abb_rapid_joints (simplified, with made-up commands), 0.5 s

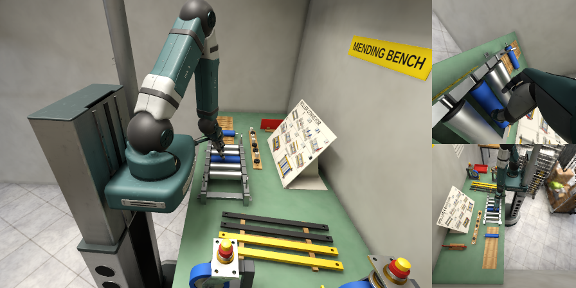R joints -65 36 140 -37 -34, 239 375 85, 37 0 -93, -4 100 -2, 30, tips 14 16 125, 16 77 125, 6 44 65. Torso joints 750. Base. Camera 261 -483 654, -6 85 -52, 100 8 2
MoveAbsJ [-65.4,35.6,140.5,-37.3,-34.1], v10, fine, tool0;
g_MoveTo 29.6;
Set_thumb [14.2,16.2,124.5];
Set_index [15.7,77.2,125.3];
Set_middle [6.2,44.4,65.1];
Set_torso [750.2];
Set_base [0.0,0.0,0.0];

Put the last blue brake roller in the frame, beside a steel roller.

MoveAbsJ [-70.4,35.2,126.5,-22.6,-28.7], v200, fine, tool0;
g_MoveTo 27.3;
Set_thumb [15.2,17.3,124.5];
Set_index [15.2,76.3,125.4];
Set_middle [6.2,43.3,74.0];
